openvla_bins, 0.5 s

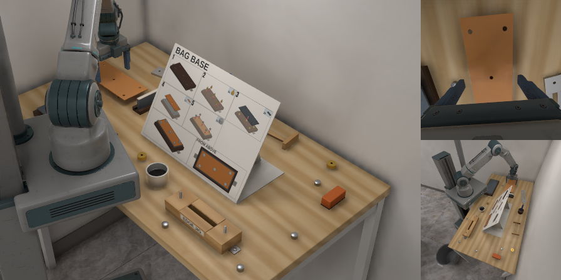R -328 -229 2151, 0 79 62, 73 -42 54, 110. Base. Camera 1202, 0 -79 -62

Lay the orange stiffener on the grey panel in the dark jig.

128 133 132 128 128 128 255 128 128 128
